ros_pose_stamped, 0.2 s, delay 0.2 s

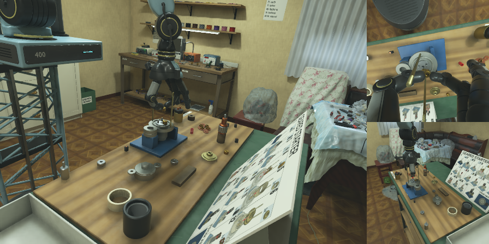R 548 133 152, 1 2 -100, 33 94 2, 9, tips 0 -18 158, 30 100 174, 0 14 160, -30 100 174. Base. Camera 913 -564 426, -35 86 -38, 91 41 10
pose: {position: {x: 0.5482, y: 0.1331, z: 0.1515}, orientation: {x: 0.166, y: 0.986, z: 0.010, w: 0.005}}
gripper: {position: 0.0090}
thumb: {thumb_x: 0.0000, thumb_y: -0.0184, thumb_z: 0.1578}
index: {index_x: 0.0303, index_y: 0.1003, index_z: 0.1736}
middle: {middle_x: 0.0000, middle_y: 0.0139, middle_z: 0.1597}
ring: {ring_x: -0.0303, ring_y: 0.1000, ring_z: 0.1737}
base: {forward: 0.0000, left: 0.0000, turn_left: 0.000}

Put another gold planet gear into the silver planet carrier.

pose: {position: {x: 0.5471, y: 0.1330, z: 0.1433}, orientation: {x: 0.166, y: 0.986, z: 0.008, w: 0.006}}
gripper: {position: 0.0000}
thumb: {thumb_x: 0.0000, thumb_y: -0.0157, thumb_z: 0.1559}
index: {index_x: 0.0303, index_y: 0.0999, index_z: 0.1737}
middle: {middle_x: 0.0000, middle_y: 0.0094, middle_z: 0.1576}
ring: {ring_x: -0.0303, ring_y: 0.0997, ring_z: 0.1738}
base: {forward: 0.0000, left: 0.0000, turn_left: -0.001}
